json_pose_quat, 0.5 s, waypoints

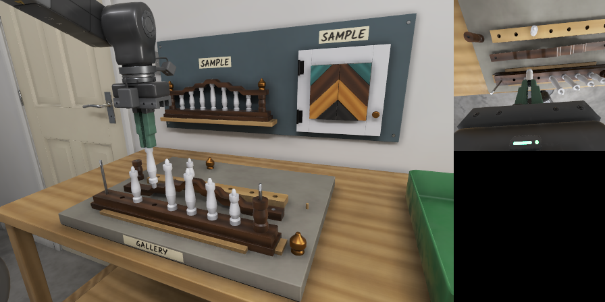R 419 -125 183, 0 0 -100, -39 -92 0, 6. Camera -130 -328 327, 95 7 -30, 5 -100 -5
{"arm": {"position": [0.419, -0.125, 0.183], "rotation": [0.002, -0.980, 0.201, -0.002], "gripper": 0.006}}

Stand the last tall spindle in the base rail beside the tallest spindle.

{"arm": {"position": [0.370, -0.138, 0.173], "rotation": [0.001, -0.979, 0.203, 0.001], "gripper": 0.000}}
